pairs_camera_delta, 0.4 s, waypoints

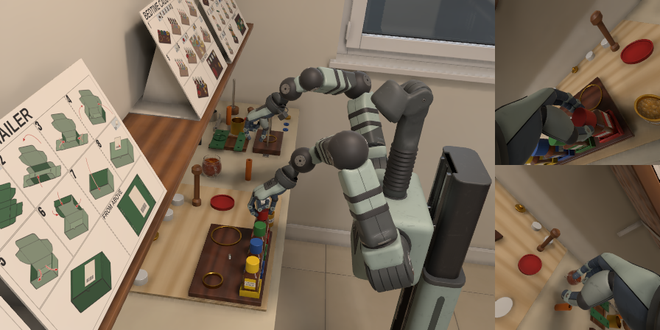R 24 -87 1627, -6 86 50, -96 -18 20, 15, tips 13 20 104, 13 58 105, 5 37 62, -8 34 55. L 44 134 1474, -6 86 50, 99 -2 15, 27, tips 13 -19 104, 20 -59 105, 5 -58 105, -9 -34 49. Base. Camera 977, 6 -86 -51

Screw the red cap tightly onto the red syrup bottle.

R: position x=+0 y=+0 z=+0 rotation rx=+0.1 ry=+0.0 rz=-0.1 grip=+1 thumb thumb_x=+0 thumb_y=+0 thumb_z=+0 index index_x=+0 index_y=+0 index_z=+0 middle middle_x=+0 middle_y=+0 middle_z=+0 ring ring_x=+0 ring_y=+0 ring_z=+0 | L: position x=+1 y=+1 z=+1 rotation rx=-2.7 ry=+39.0 rz=+22.5 grip=-15 thumb thumb_x=+1 thumb_y=-16 thumb_z=-4 index index_x=-1 index_y=+7 index_z=-2 middle middle_x=+0 middle_y=+9 middle_z=-3 ring ring_x=+0 ring_y=-1 ring_z=-1 | base forward=+0 left=+0 turn_left=+0.0
